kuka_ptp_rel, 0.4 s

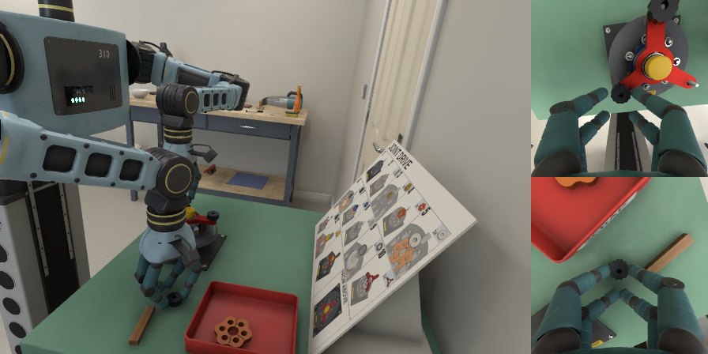R joints 85 52 -110 113 -103 69 9, 409 -192 18, 0 0 -100, -56 -83 0, 20, tips 19 -18 131, 19 18 131, -19 7 127, -19 -7 127. L joints 77 23 -90 121 -103 91 3, 318 13 98, 0 0 -100, -7 -100 0, 30, tips 19 23 131, 19 -23 131, -19 -22 131, -19 22 131. Torso joints 730. Base. Camera 647 -584 403, -20 92 -34, 97 24 9

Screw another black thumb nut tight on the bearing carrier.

R: GRIP(5.6)
L: PTP_REL {A1 -3.09, A2 -2.84, A3 2.97, A4 -3.36, A5 -1.82, A6 3.03, A7 42.70}
L: GRIP(20.1)
L: SET_thumb({thumb_x 0.0, thumb_y -5.5, thumb_z 0.4})
L: SET_index({index_x 0.0, index_y 3.7, index_z 0.1})
L: SET_middle({middle_x 0.0, middle_y 4.1, middle_z 0.6})
L: SET_ring({ring_x 0.0, ring_y -5.6, ring_z 0.0})
